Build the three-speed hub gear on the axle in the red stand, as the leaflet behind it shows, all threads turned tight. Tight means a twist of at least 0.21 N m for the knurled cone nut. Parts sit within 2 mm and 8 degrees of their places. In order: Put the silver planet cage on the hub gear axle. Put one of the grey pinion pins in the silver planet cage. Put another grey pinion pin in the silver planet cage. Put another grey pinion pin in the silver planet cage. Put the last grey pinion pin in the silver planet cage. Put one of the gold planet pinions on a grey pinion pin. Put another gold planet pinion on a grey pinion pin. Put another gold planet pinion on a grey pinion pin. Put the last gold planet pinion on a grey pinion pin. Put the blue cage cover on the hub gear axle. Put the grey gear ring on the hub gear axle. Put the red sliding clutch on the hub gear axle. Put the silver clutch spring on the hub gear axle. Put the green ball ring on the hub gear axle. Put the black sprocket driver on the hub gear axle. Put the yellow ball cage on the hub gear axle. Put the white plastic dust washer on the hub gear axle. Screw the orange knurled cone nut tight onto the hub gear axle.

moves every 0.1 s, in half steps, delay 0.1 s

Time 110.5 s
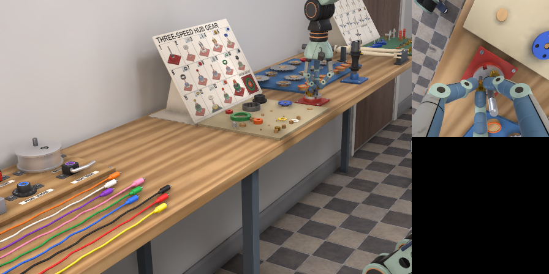C519 R587624720500600500417500556010t500488647i512506646m488507647e621497670

hold
hold
hold
R500498500t500504498i495497497m506496497
Rt500501500i499500500m501500500
R500496500t500498500i502501500m498501500
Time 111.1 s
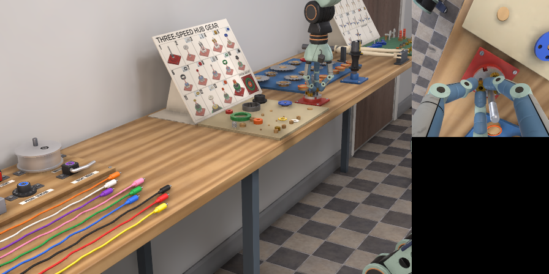C519 R587625720500600500417500556011t500487647i512507647m488507647e620498671

R500496500t500496500i503502500m496502500
Rt500496499i503502499
Rt500497500i502501500
Rt500498500
hold
R500498500
R500486500
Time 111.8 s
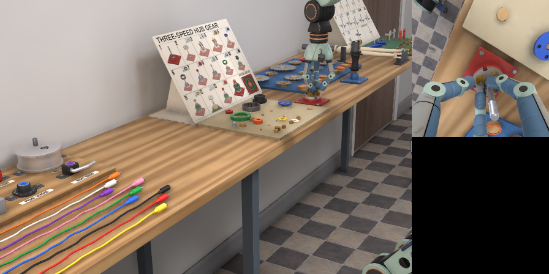C519 R587624720500600500417500556020t500482647i516509647m484509647e620498670

R500468500t500497500i503502500m498501500
R500440500
R499414496i502501500
R490400478
R475404455
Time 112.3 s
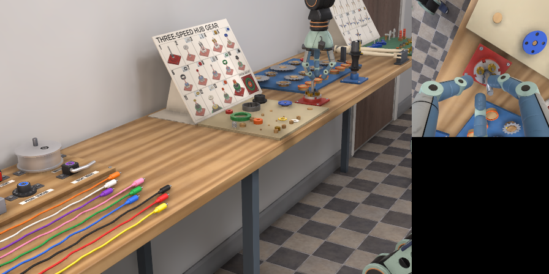C519 R587612720500600500417500556025t500479647i518510647m483510647e624492665

R457432427500502500500
R444466402498504501500
R438496391498504501500
R438516391500504500500
R436528389498504501500
